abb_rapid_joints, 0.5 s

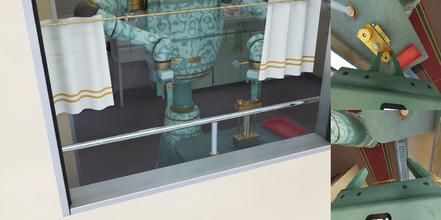R joints 92 51 -125 131 87 -75 20, 291 -216 240, 0 1 -100, 100 -7 0, 110. L joints 57 33 -78 101 95 -107 -48, 401 141 213, -1 0 -100, -55 84 0, 26. Torso joints 554. Base. Camera 1544 -742 778, -84 36 -40, 40 91 -4
T_ROB_R: MoveAbsJ [92.3,51.2,-125.3,130.9,87.5,-74.8,19.9], vmax, fine, tool0;
T_ROB_R: g_MoveTo 110.0;
T_ROB_L: MoveAbsJ [56.6,33.4,-77.6,100.8,95.3,-106.9,-48.1], vmax, fine, tool0;
T_ROB_L: g_MoveTo 26.3;
Set_torso [554.1];
Set_base [0.0,0.0,0.0];

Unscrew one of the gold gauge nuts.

T_ROB_L: MoveAbsJ [57.6,33.7,-78.9,100.9,95.5,-105.6,-18.0], vmax, fine, tool0;
T_ROB_L: g_MoveTo 0.0;
Set_base [0.0,0.1,0.0];
